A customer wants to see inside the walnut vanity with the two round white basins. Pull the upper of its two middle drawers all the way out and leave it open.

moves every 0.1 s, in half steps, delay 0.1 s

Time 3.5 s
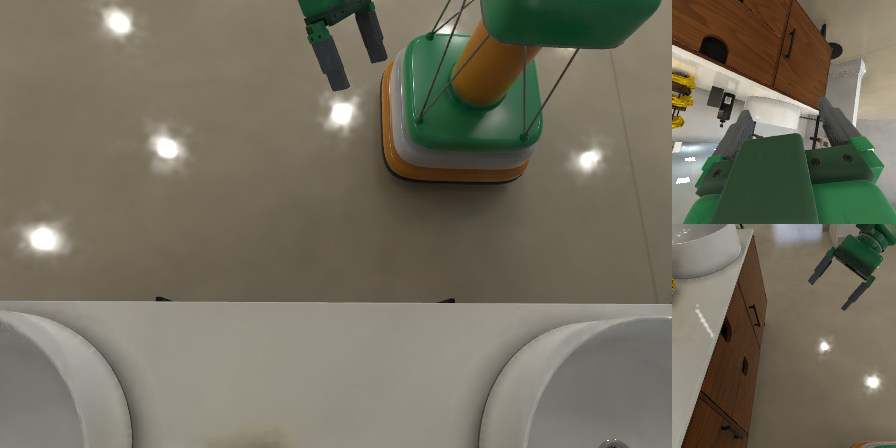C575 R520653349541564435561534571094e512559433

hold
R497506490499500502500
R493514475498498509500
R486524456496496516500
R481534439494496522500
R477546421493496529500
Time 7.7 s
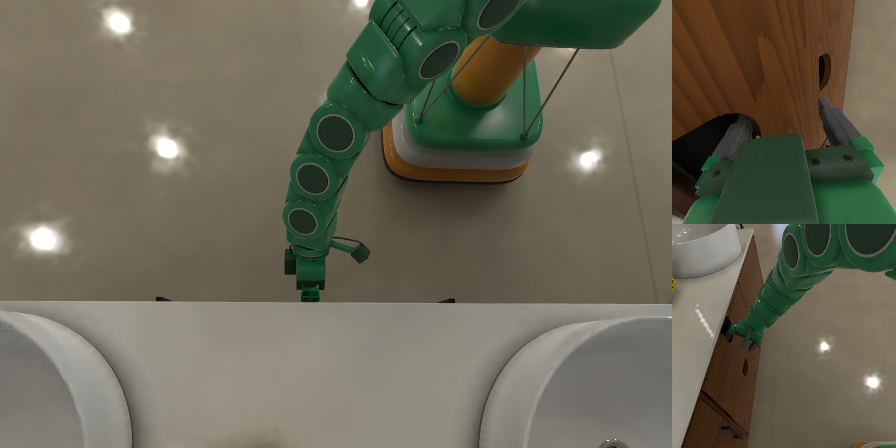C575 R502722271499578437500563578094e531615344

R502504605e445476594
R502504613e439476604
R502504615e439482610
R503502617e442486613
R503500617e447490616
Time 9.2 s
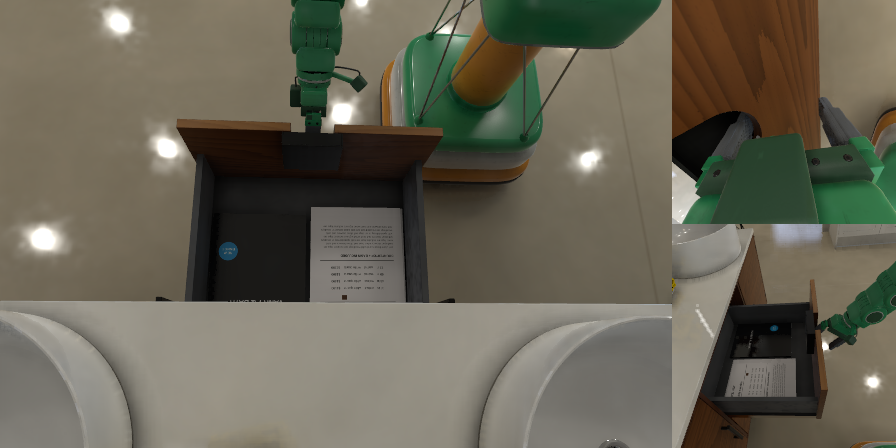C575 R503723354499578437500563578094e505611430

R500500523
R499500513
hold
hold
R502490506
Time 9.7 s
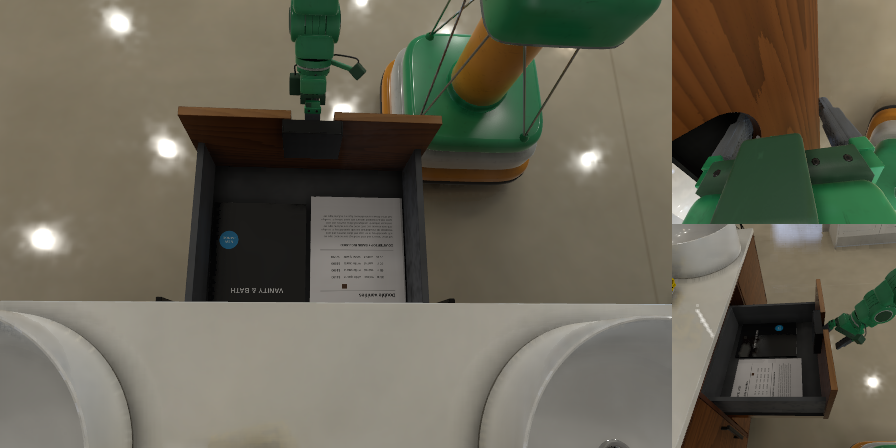C575 R502723358499578437500563578094e504611432

R501476512
R500458523
R501442533
R499424548
R498418561
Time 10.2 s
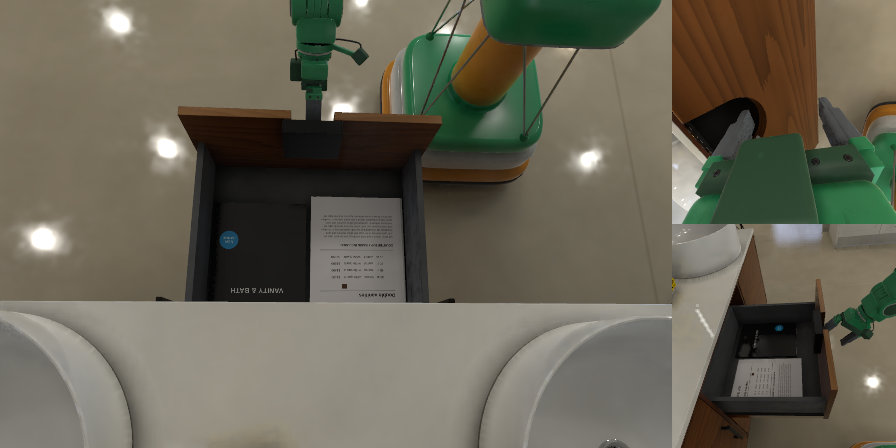C575 R503712364499578438500562578094e505600443

R501416566
R500422562e501398512
R499442550e501416498
R499460535e502442493
R503478518e500470494
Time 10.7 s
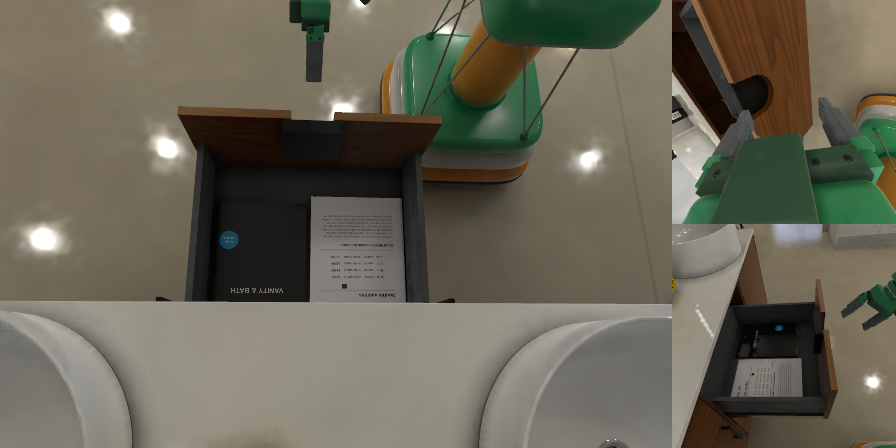C575 R502693379499578438500562578094e507578449

Re498490492
hold
hold
hold
hold
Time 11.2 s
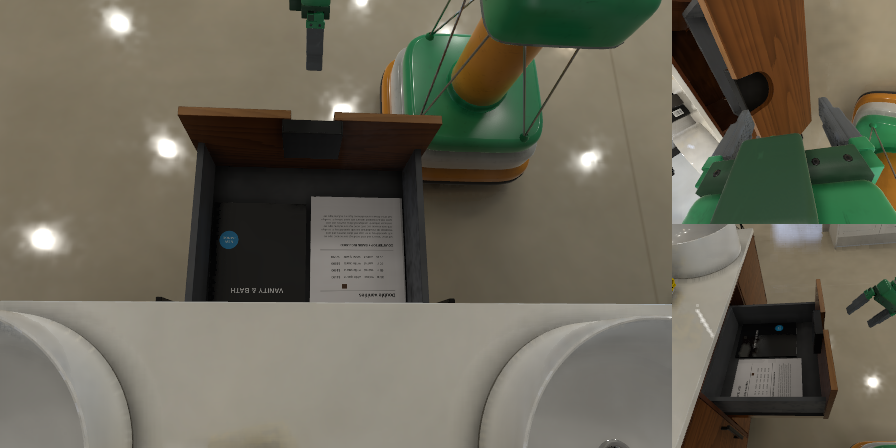C575 R503691381499578438500562578094e507576449

hold
hold
hold
hold
hold
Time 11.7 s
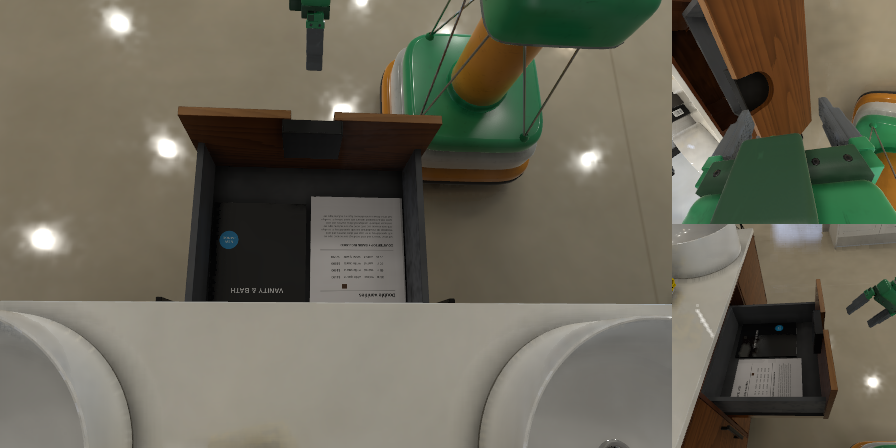C575 R503691381500578438500562578094e507576449

hold
hold
hold
hold
hold
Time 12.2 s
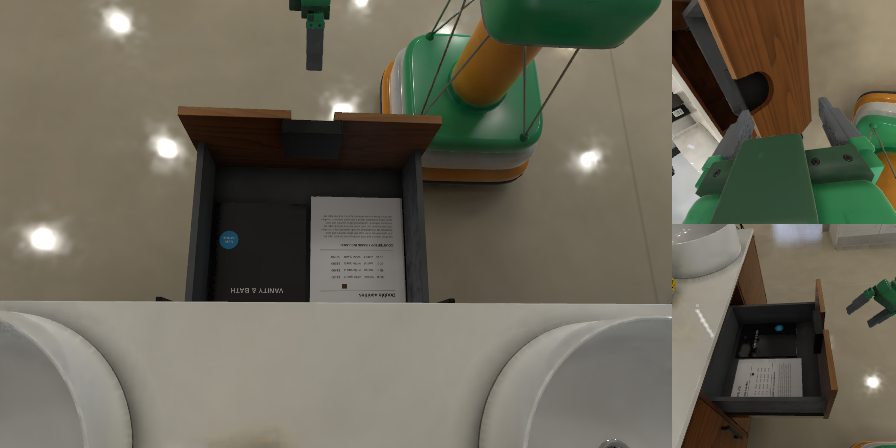C575 R503691381500578438500562578094e507576449

done
